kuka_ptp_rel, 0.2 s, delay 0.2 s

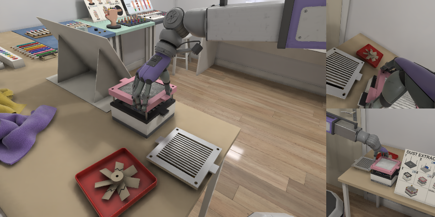R joints 2 80 143 38 -78 -83, 660 92 884, -9 2 -100, 25 97 0, 91, tips 15 -8 123, 22 97 121, 4 99 123, -13 105 120, -28 93 102. Torso joints 695. Base. Camera 391 517 1216, 40 -71 -58, -85 -52 5

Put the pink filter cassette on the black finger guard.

PTP_REL {A1 0.04, A2 -0.34, A3 1.1, A4 0.04, A5 0.25, A6 -0.24}
GRIP(76.2)
